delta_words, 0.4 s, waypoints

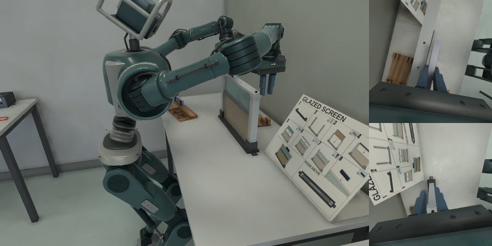R 295 297 875, 0 100 0, -95 0 -31, 22. L 205 269 1171, 7 94 -34, -98 0 -22, 13. Base. Camera 608, -2 43 90, 100 5 0

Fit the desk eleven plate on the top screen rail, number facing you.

R right 0 L right 41 near 27 tipaway 0 close 13 B500500500
